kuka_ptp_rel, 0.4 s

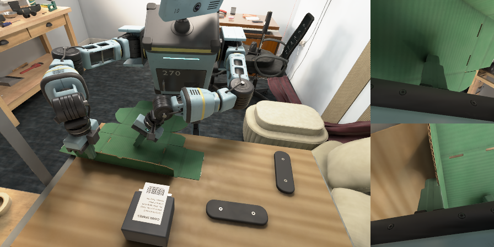R joints 127 37 -98 69 -83 90 -49, 625 -294 89, -1 0 -100, -99 17 1, 0. L joints 111 3 -89 79 85 -56 67, 516 -166 34, 9 -54 -84, -18 -83 52, 0. Torso joints 374. Base. Camera 1054 25 627, -75 1 -66, -2 100 3

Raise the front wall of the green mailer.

R: PTP_REL {A1 -1.85, A2 3.93, A3 -0.02, A4 9.03, A5 2.37, A6 1.75, A7 5.37}
